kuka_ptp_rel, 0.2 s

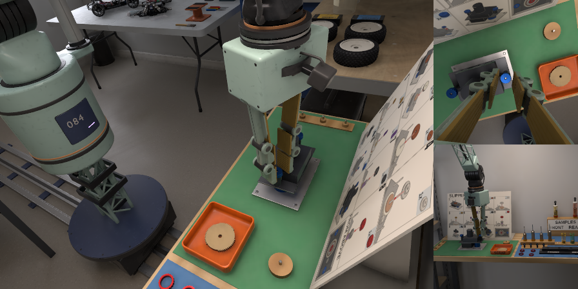R joints 2 45 96 0 39 -157, 854 -28 97, 0 0 -100, -41 -91 0, 29. Torso joints 167. Camera 998 -371 475, -48 60 -65, 84 51 -15

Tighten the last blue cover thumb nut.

GRIP(13.7)
